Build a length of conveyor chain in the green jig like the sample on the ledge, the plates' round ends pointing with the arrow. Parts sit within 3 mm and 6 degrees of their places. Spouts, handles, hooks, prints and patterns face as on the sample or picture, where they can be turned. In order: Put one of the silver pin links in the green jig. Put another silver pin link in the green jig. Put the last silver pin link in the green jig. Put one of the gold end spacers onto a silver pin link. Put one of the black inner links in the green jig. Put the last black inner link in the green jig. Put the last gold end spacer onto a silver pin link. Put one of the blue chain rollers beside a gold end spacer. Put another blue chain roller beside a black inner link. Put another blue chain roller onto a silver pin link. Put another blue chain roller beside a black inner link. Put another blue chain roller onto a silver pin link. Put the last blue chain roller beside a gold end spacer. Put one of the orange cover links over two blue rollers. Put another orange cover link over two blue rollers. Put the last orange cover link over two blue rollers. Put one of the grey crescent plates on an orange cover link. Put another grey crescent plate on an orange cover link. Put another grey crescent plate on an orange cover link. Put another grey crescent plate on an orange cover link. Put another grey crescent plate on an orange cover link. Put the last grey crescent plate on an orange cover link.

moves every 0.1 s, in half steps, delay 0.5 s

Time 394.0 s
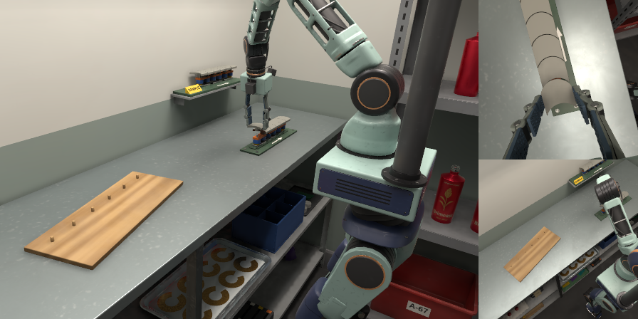C523 R525604600511598518587500450055e530483516

R500510500
R500514500
R500518500
R500520500
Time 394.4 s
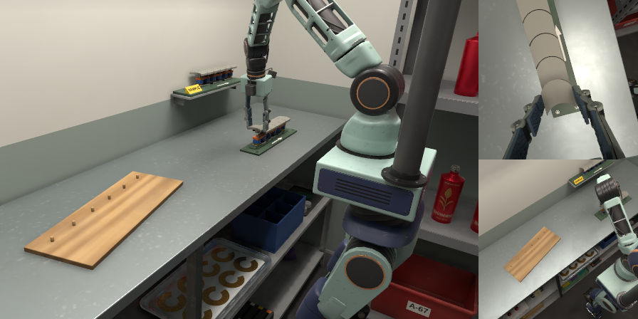C523 R525606600511598516586499448055e530485519

hold
hold
R501506498
R501494498
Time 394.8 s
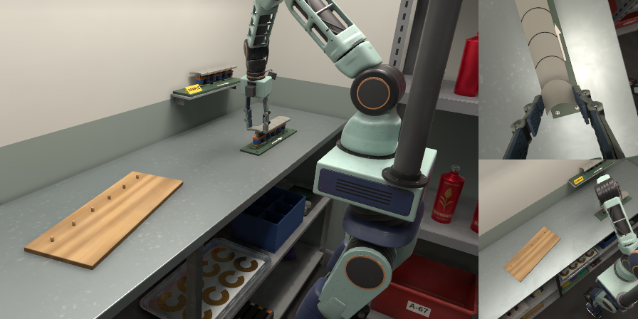C523 R525607600511598515585499448055e529486520

R500490497504498498500
R498492496508496499500
R497502495
R498508499
R500512500
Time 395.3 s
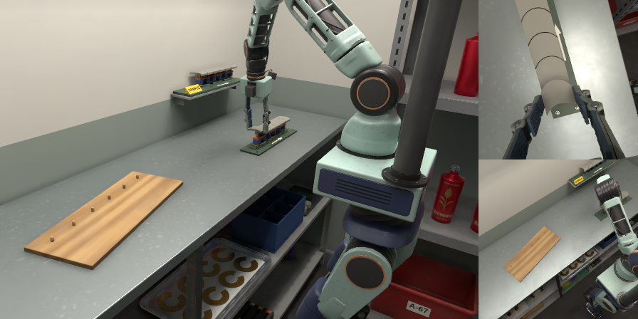C523 R525607600511598515585499448055e529486519

R500512500
hold
hold
hold
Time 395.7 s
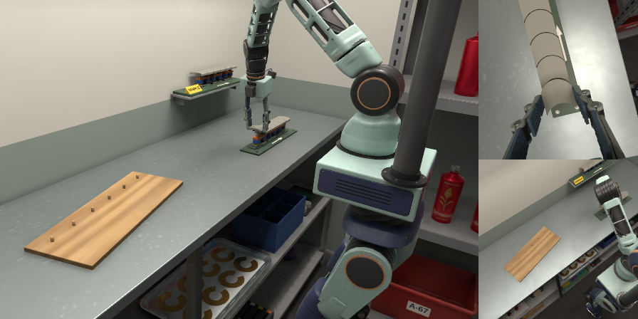C523 R525607599511598519586500449055e529484517

R500514500
R500524500
R502530501
R502530501
R502526501
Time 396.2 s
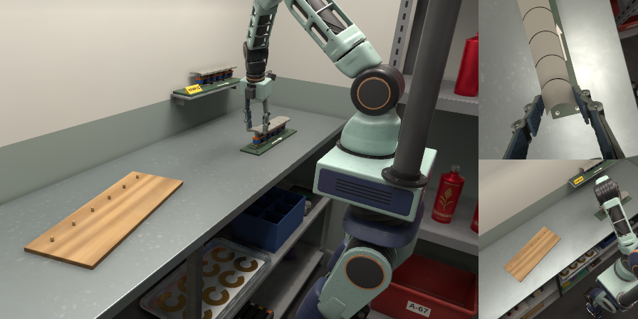C523 R525608600511598519586500449055e529485518

hold
hold
R500514500
R500504500
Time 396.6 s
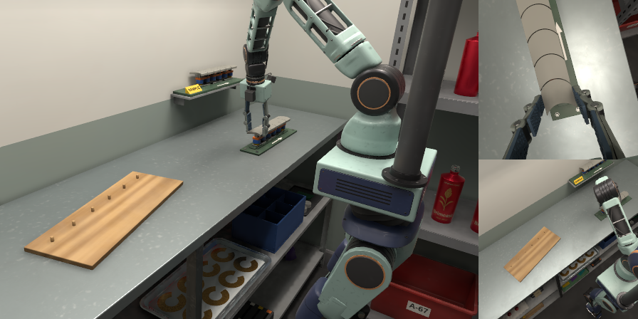C523 R525610600511598519586500449055e528486519

R500502500
R500502500500500500510
R500502500500500500506
hold
hold
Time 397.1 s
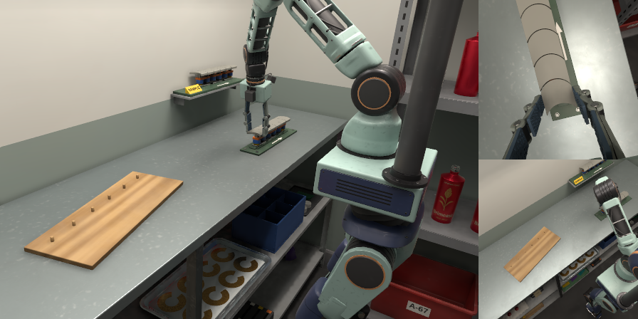C523 R525610600511598519586501449055e528486519

hold
hold
R500488500
R500472500500500500539
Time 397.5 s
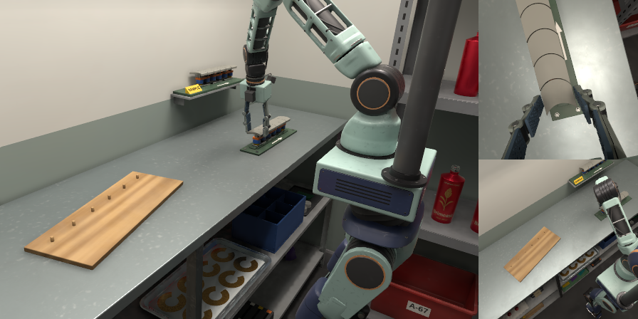C523 R525611599511598519586500449062e528486518

R503450500
R507434495
R516428490
R526432485
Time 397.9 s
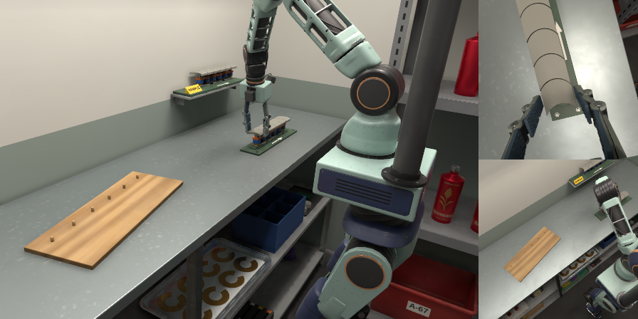C523 R525610600511598519586500449061e528486518

R531444482
R529460480
R523474485
R515484492
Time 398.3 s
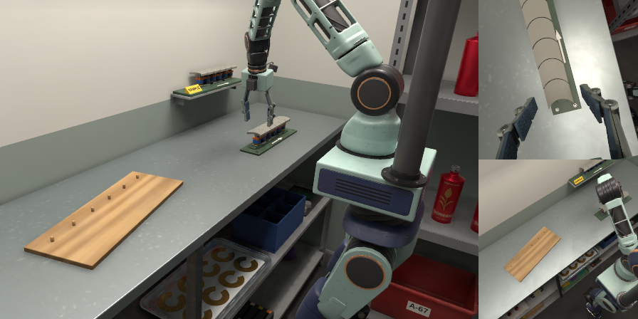C523 R526598599511598519586500449089e531481515

R508492496
R501498498
hold
hold
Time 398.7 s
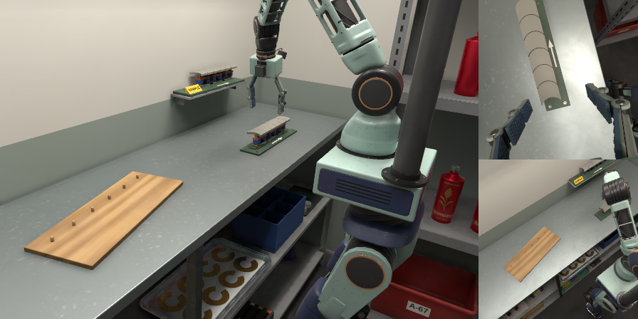C523 R532587595510598519586501449100e538473508

hold
hold
hold
hold
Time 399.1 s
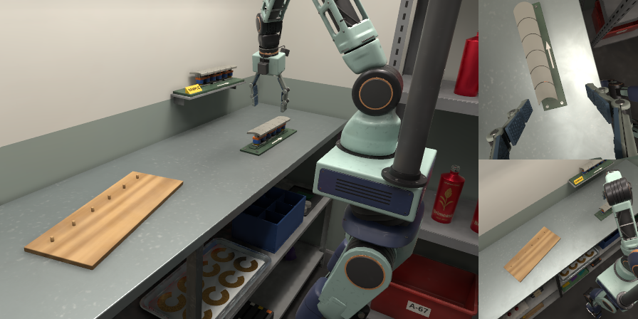C523 R534586594511598519586500449100e540471507

hold
hold
hold
hold
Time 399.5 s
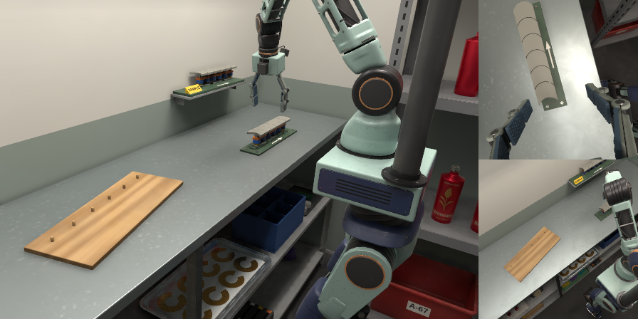C523 R534586594511598519586500449100e540471507

hold
hold
hold
hold
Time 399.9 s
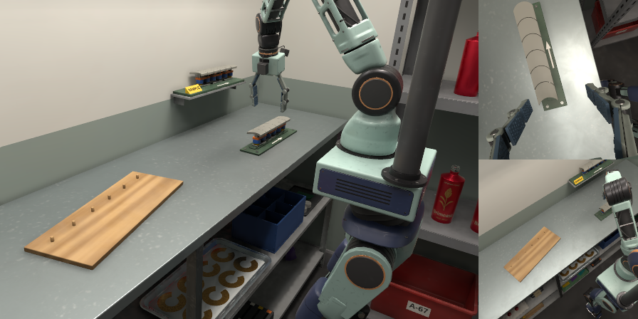C523 R534586594511598519586500449100e540471507

done
